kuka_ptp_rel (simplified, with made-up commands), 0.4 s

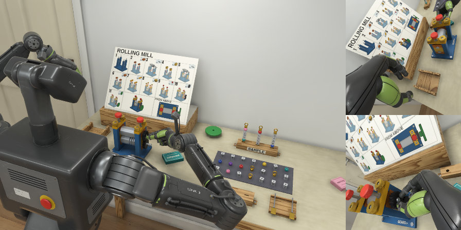R joints 36 58 -42 119 78 -36 79, 460 -103 106, -6 94 -33, 97 -3 -25, 1, tips 13 34 124, 16 57 125, 6 44 75, -10 40 66, -21 39 60. L joints 96 63 -60 101 103 -87 -3, 453 258 273, 0 0 -100, -71 70 1, 35, tips 15 -22 124, 24 -71 125, 6 -72 125, -10 -40 66, -21 -39 59. Torso joints 368. Base. Camera -484 -546 821, 81 29 -51, 35 -94 2

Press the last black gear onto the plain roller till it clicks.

R: PTP_REL {A1 -1.03, A2 8.09, A3 4.75, A4 -0.58, A5 16.56, A6 0.87, A7 -10.99}
R: GRIP(36.0)
R: SET_thumb({thumb_x -2.8, thumb_y -8.8, thumb_z -0.8})
R: SET_index({index_x 1.3, index_y -0.8, index_z -1.0})
L: PTP_REL {A1 0.57, A2 -0.85, A3 -0.16, A4 0.62, A5 -0.47, A6 -0.27, A7 1.36}
L: GRIP(35.0)
SET_base({forward 0.2, left 1.3, turn_left 0.23})
